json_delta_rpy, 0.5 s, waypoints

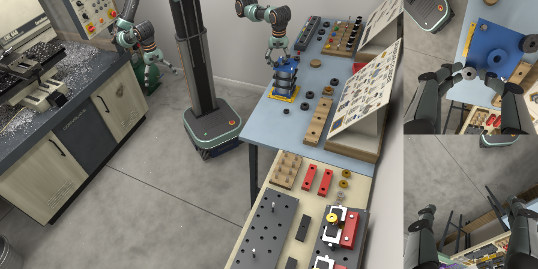R 438 -362 1097, 12 2 -99, 0 100 2, 126, tips 0 -75 146, 12 74 147, -12 74 147. L 605 180 1048, 0 0 -100, 63 78 0, 29, tips 0 23 146, 12 -23 147, -12 -22 147. Base. Camera 1553 -525 1866, -65 17 -74, 41 90 -15

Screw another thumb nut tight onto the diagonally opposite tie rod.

{"right": {"position": {"x": -0.2, "y": -0.1, "z": 0.1}, "rotation": {"roll": 0.0, "pitch": -0.1, "yaw": 0.0}}, "left": {"position": {"x": -1.3, "y": 0.4, "z": 0.3}, "rotation": {"roll": 0.2, "pitch": -0.1, "yaw": 64.2}, "thumb": {"thumb_x": 0.0, "thumb_y": 0.1, "thumb_z": 0.0}, "index": {"index_x": 0.0, "index_y": 0.7, "index_z": -0.1}, "middle": {"middle_x": 0.0, "middle_y": 0.2, "middle_z": -0.1}}}
